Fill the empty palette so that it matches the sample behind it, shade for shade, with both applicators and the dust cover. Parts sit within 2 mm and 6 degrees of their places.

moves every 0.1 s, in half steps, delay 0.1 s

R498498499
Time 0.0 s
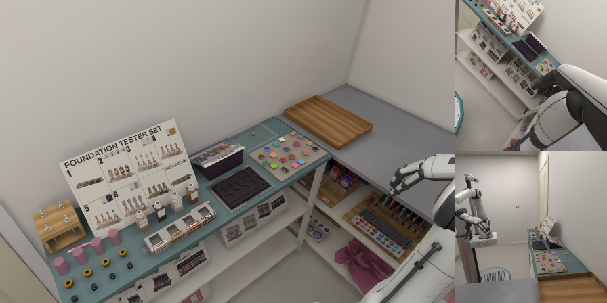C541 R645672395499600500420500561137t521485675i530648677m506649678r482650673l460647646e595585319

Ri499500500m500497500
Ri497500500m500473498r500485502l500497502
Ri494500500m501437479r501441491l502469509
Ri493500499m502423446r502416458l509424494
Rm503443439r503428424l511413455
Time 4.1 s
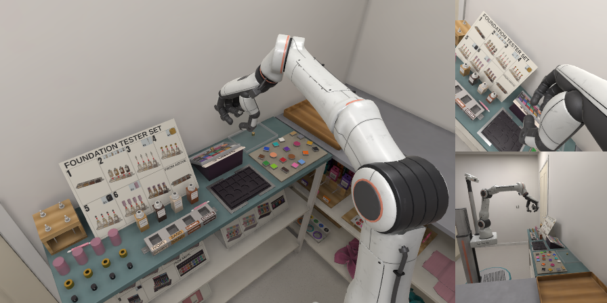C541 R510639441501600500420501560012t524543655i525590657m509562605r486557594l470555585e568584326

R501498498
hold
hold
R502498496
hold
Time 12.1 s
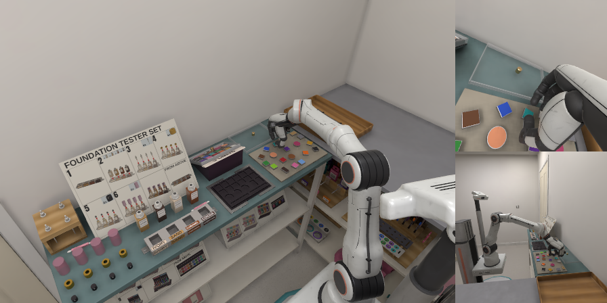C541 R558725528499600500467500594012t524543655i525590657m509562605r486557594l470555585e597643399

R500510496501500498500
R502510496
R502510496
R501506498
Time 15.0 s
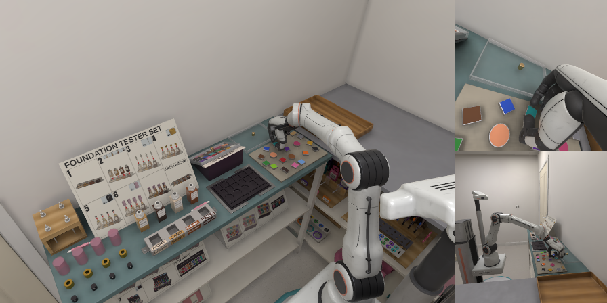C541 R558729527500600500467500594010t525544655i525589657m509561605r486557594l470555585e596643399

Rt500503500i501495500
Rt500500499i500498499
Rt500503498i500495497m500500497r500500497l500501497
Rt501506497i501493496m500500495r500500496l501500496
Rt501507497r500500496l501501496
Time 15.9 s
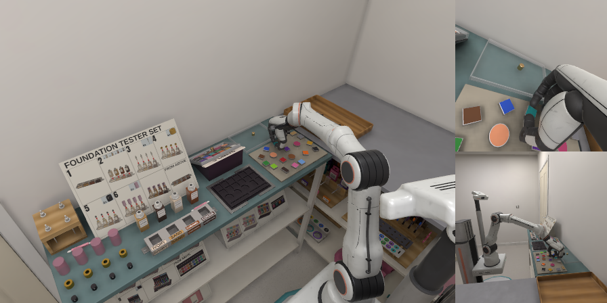C541 R558727527500600500467500594008t525545655i525586657m509562598r486557588l470557579e597642399

R542460432506482496500m500500496r500501496l500501497
R521478412508480497500m500500496r500501496l500501497
R484492405506482496500m500501496r499501496l500501497
R452500407504484497500
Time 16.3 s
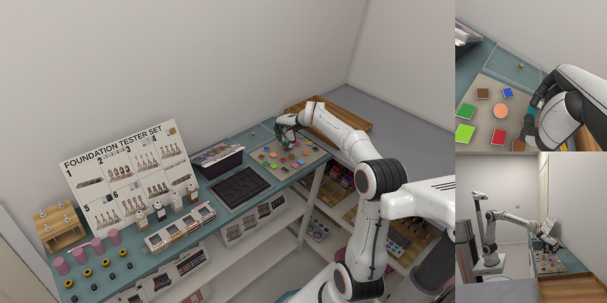C541 R563719512502600507455494589008t525545655i525586657m509562593r486558582l470558575e602636378

R434500416504486497500m500502497r499502498l500501498
R424502423501490498500
R420502427500492500500
R416502430500492500500
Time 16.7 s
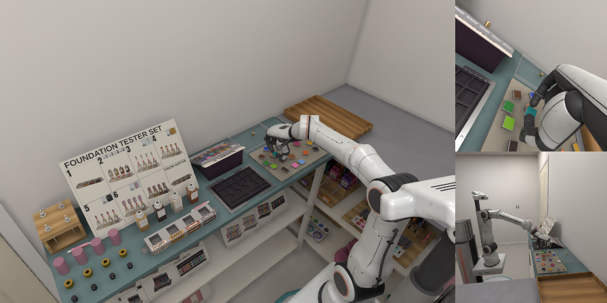C541 R552719496503599511448492585009t525545655i525586657m509564589r486560580l469559572e603635368

R414500434502492501500
R414502434502492501500
R416506435500492500500
R418514435502492501500
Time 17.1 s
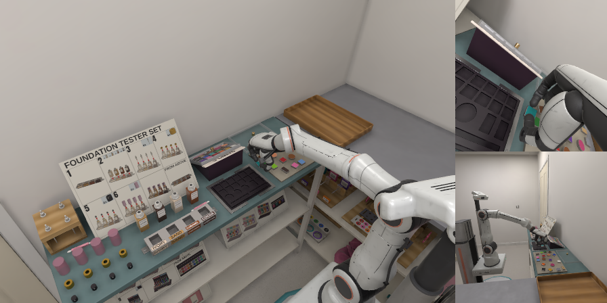C541 R531720480503599514443491582009t525545655i525586657m509564589r485560580l469559572e606635362

R423520440502492501500
R444528455499494502500
R467530473499496502500
R486520488
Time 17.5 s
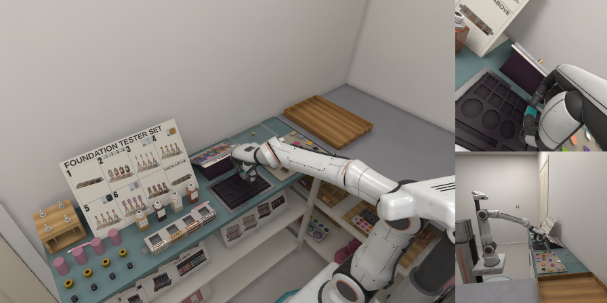C541 R517724469503599515439490579009t525545655i525586657m509564589r485560580l469559572e606635363

R495506496
hold
hold
hold
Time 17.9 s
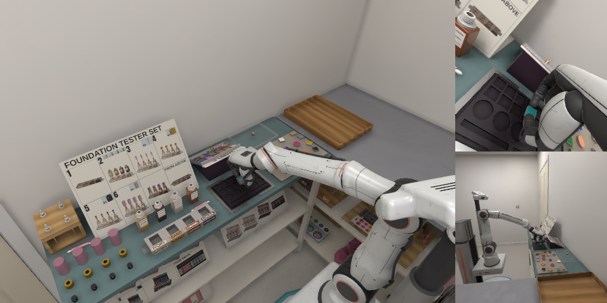C541 R516726468503599515439490578009t525545655i525586657m509564589r485560580l469559572e605635363

hold
R502500501
hold
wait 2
R503500499500498500500
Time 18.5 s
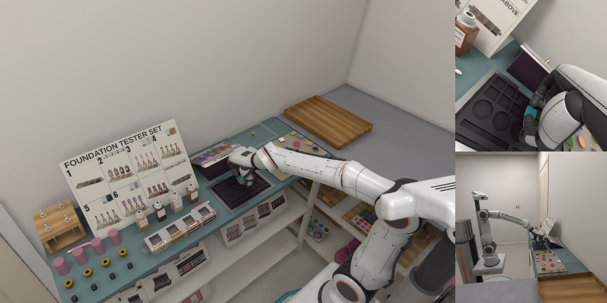C541 R516726468502599515439490578009t525545655i525586657m509564589r485560580l469559572e605635363

R507504499500496500500
R509506500498494499500
R507506499
R504506500
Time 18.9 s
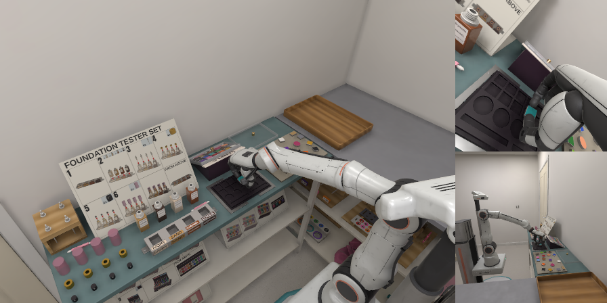C541 R517728468503599514436491576009t525545655i525586657m509564589r485560580l469559572e605635363

R503504499
R502502496
R501500494
R500500496
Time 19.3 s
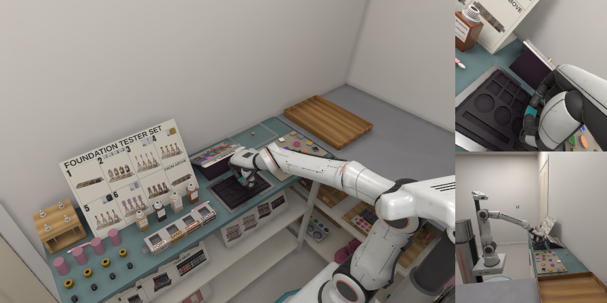C541 R517728467502599514436491576009t525545655i525586657m509564589r485560580l469559572e606635363

R501500498495500502500
R501502503486500502500
R502504505483500503500
R502504505486500502500
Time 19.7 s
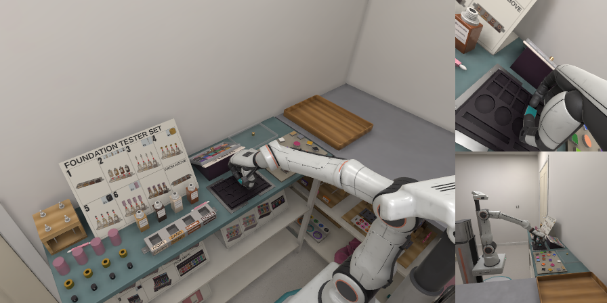C541 R517729467501600506436496577009t525545655i525586657m509564589r485560580l469559572e604635365

hold
R500500500497500501500
hold
hold
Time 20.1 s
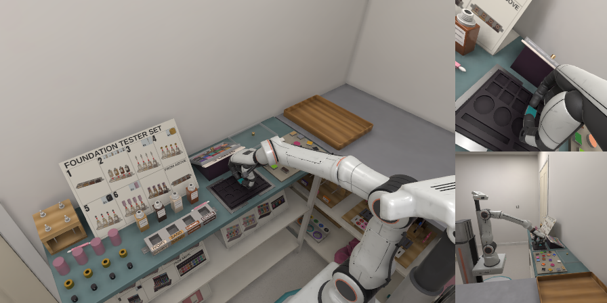C541 R517729467501600502436499577009t525545655i525586657m509564589r485560580l469559572e603635366

Rt500508497i501494497r500501499
Rt500504499i501497499r500501500
Rt500499500i500501500r500499500
Rr500499500
Rt500497500i499502500
Ri499504500m500499504r500499503l500499502
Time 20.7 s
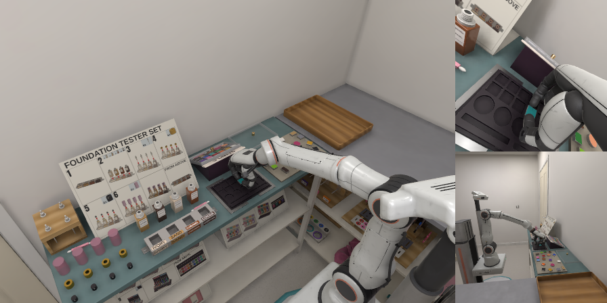C541 R517730467501600502436499577010t525545655i525587657m509564589r486559580l469559572e603635366

R503498499t500499500m500498509r500498508l501496504
Rm500497511l501497507
Rm500499510l501499504
R510486507500502500500m500500507r500500503l501500503
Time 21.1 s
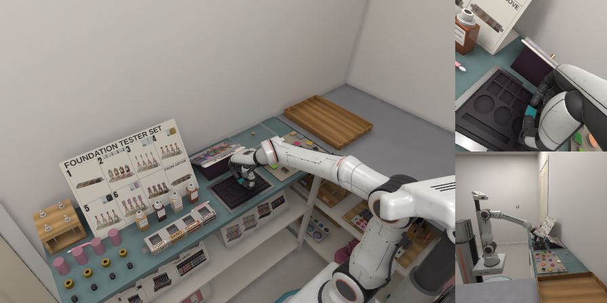C541 R517730467501600502436499577012t525543655i524591657m509561599r486557587l469556578e603635366

R524468519500506500500m500500503r500500503l500500502
R547460536500514500500i500499499m500501503l500500502
R570466552500520500500r500500503l500500502
R583478563500522500500r500500503l501500502
